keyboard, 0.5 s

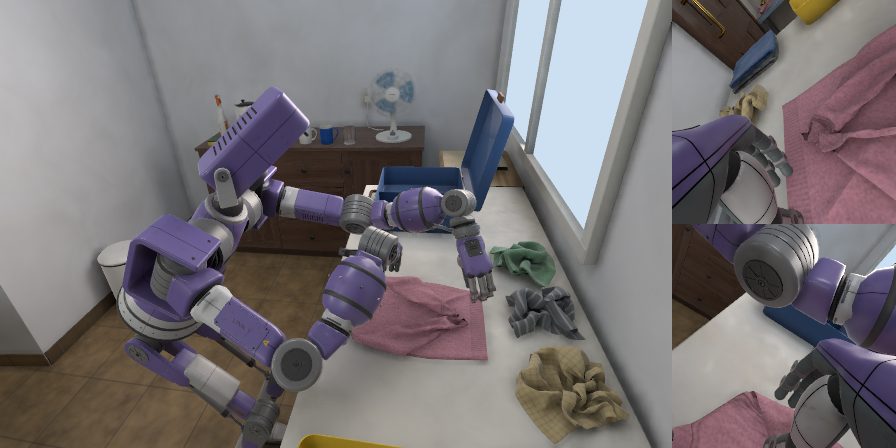R 84 629 830, 4 99 15, 31 -15 94, 40, tips 14 19 124, 23 73 127, 3 74 127, -12 71 122. L 293 644 760, 15 99 4, -8 -2 100, 35, tips 14 -21 124, 22 -72 126, 3 -70 125, -13 -69 122. Base. Camera 690, -4 49 87, 100 7 0

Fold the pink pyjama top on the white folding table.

R> d11 f11 w17 k5 q1 j1 z3 thumb 1 0 0 index -1 0 -1 ring 0 3 -1 L> f8 w13 k3 q2 j3 z4 thumb 1 0 0 index -1 1 0 middle 1 -3 0 ring 0 -2 0
